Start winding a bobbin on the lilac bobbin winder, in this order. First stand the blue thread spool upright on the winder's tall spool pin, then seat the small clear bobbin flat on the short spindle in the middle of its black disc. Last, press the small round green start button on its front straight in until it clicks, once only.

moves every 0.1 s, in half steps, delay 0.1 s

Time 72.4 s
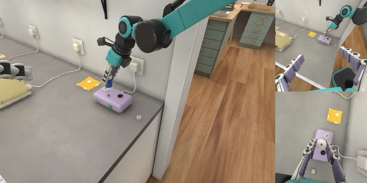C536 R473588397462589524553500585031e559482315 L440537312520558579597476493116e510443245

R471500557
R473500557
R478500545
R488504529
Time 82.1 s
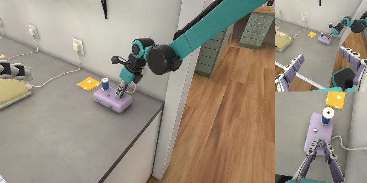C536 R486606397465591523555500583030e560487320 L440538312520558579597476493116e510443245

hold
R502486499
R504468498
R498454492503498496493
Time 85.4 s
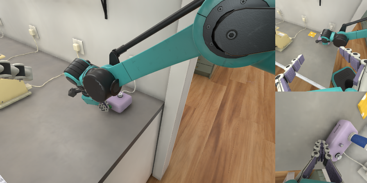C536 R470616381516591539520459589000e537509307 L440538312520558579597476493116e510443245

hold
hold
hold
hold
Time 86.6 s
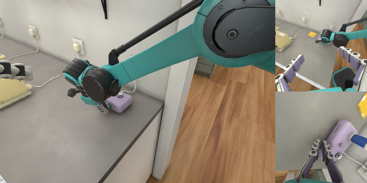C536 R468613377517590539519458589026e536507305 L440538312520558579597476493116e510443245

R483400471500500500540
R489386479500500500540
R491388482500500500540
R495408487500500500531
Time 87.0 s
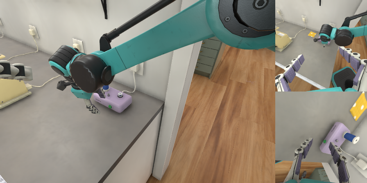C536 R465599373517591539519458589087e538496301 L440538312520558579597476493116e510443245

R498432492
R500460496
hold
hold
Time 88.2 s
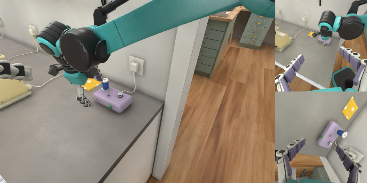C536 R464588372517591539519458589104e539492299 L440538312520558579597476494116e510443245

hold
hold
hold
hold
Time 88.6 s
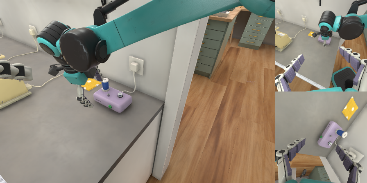C536 R464588372517591539519458589104e539492299 L440538312520558579597476493116e510443245

hold
hold
hold
hold
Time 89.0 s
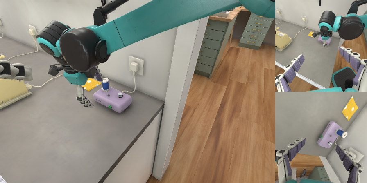C536 R464588372517591539519458589104e539492299 L440538312520558579597476493116e510443245

hold
hold
hold
hold
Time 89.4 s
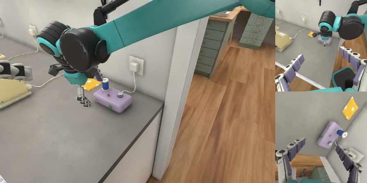C536 R464588372517591539519458589104e539492299 L440538312520558579597476493116e510443245

hold
hold
hold
hold
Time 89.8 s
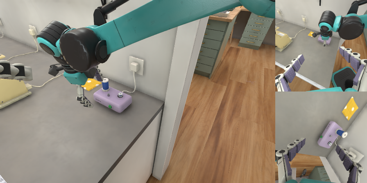C536 R464588372517591539519458589104e539492299 L440538312520558579597476493116e510443245

done
